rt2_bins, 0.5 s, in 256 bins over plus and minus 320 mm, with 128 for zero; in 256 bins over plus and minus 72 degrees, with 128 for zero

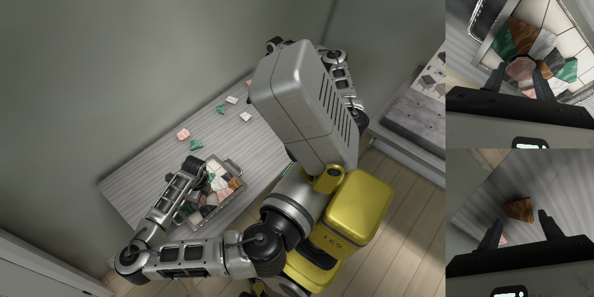R 478 -537 848, 0 1 -100, -85 53 1, 68. L 343 128 857, -1 0 -100, 32 -95 0, 52. Base. Camera 16 412 1766, 35 -46 -82, -79 -62 0

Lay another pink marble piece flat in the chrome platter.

0 128 128 128 128 128 128 98 128 128 125 128 128 128 158 128 128 128
